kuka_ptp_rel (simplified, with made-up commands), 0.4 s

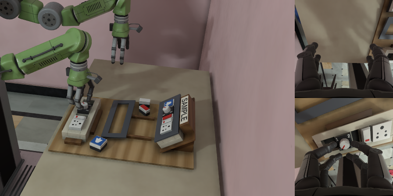R joints -23 -48 84 75 123 144 -108, 357 -76 78, 0 1 -100, -28 -96 0, 34, tips 18 -25 145, 18 25 145, -18 13 146, -18 -13 146. L joints 3 -30 95 51 111 158 -162, 454 219 150, 0 0 -100, 0 -100 0, 126, tips 18 74 147, 18 -74 147, -18 -74 147, -18 74 147. Torso joints 675. Base. Camera 677 -1062 805, -6 82 -56, 99 11 6

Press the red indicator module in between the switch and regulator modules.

R: PTP_REL {A1 2.65, A2 21.85, A3 2.38, A4 -26.70, A5 -3.80, A6 6.18, A7 -25.11}
R: GRIP(49.7)
R: SET_thumb({thumb_x 0.2, thumb_y 1.1, thumb_z 0.5})
R: SET_index({index_x 0.0, index_y -1.5, index_z 0.4})
R: SET_middle({middle_x 0.0, middle_y 7.3, middle_z 0.8})
R: SET_ring({ring_x 0.0, ring_y -7.7, ring_z 0.7})
L: PTP_REL {A1 0.00, A2 0.37, A3 -1.40, A4 0.81, A5 0.54, A6 -0.60, A7 0.54}
SET_torso({t1 4.4})
